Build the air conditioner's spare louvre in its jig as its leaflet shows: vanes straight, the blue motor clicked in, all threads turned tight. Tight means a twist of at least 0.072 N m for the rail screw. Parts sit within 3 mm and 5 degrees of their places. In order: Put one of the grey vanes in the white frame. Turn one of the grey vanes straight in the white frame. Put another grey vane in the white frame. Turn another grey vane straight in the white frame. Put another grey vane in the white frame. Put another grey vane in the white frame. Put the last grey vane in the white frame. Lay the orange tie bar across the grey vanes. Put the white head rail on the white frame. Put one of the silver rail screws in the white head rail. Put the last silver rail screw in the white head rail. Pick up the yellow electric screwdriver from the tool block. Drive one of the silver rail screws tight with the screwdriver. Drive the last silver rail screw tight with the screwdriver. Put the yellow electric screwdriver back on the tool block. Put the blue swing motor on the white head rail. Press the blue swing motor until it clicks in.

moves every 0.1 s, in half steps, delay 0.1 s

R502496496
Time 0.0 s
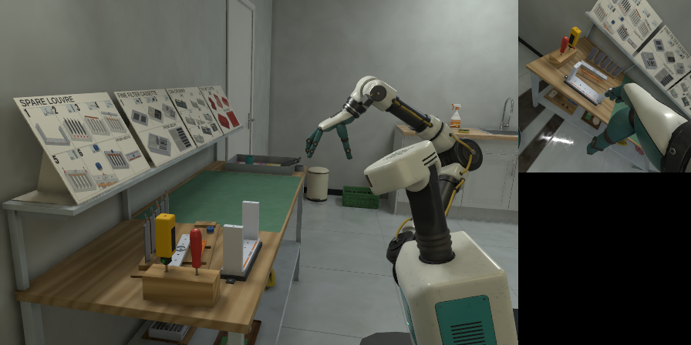C513 R550556546500600500401500512096t515488623i521606624m504606625r487607622l472604602e638552528

R503494497
R503488497e501496507
R506478497e505486509
R506468497501500501500e508474509
R506462497e510466510
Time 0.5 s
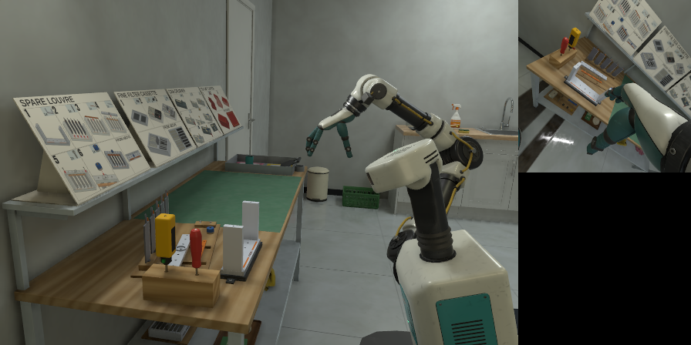C513 R550553546500600500401500512096t515488623i521606624m504606625r487607622l472604602e639548528

R503456497e510456510
R503448497e510448507
R502442496e507442502
R502440496e504440499
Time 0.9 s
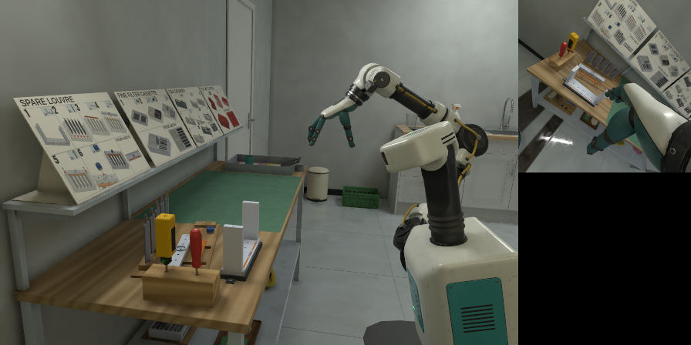C513 R551545546500600500401499512096t515488623i521606624m504606625r487607622l472604602e640540528

R500442497e506442500
R500450497e507450507
R500454497e507454510
R500454497499500501500e507454510
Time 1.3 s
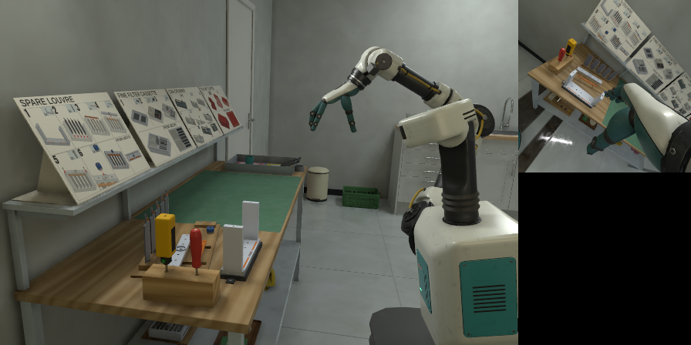C513 R551533546499600500401499512096t515488623i521606624m504606625r487607622l472604602e642524527

R499452496e506452506
R497454497e506452506
R497456497e506454506
R499454499e504454504
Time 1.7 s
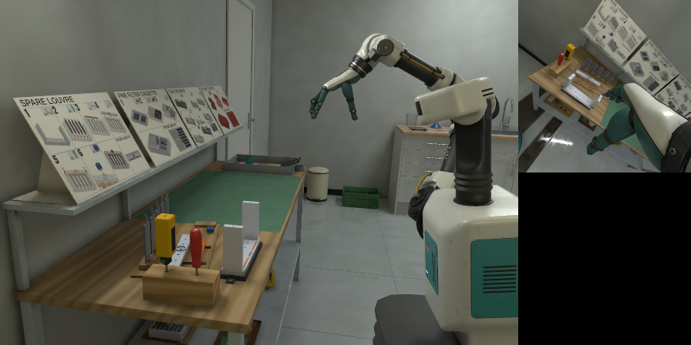C513 R551524546499600500401499512096t515488623i521606624m504606625r487607622l472604602e643514527

R500452497e503452503
R499454496e504454504
R497456497e504456507
R497456497e504456507
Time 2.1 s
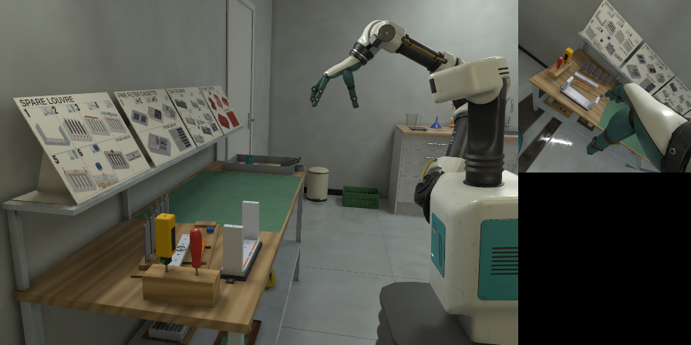C513 R551515546499600499401499512096t515488623i521606624m504606625r487607622l472604602e644503526

R497454497e501454504
R497456497e501454504
R497456497e503456506
R496458498501500499500e501456507
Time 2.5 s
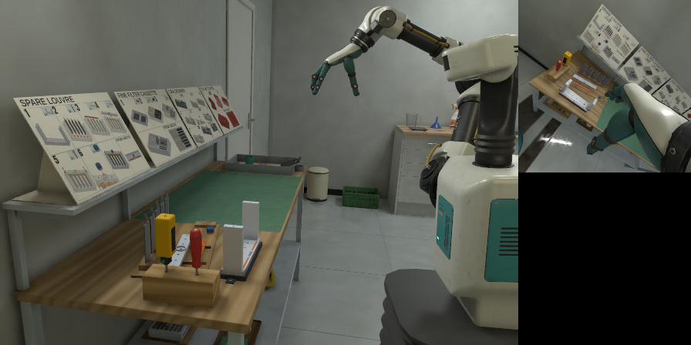C513 R551507546499600499401499512096t515488623i521606624m504606625r487607622l472604602e644493526

R496456498e500454506
R496452498e501454504
R497452497e503454506
R497454497e501456507
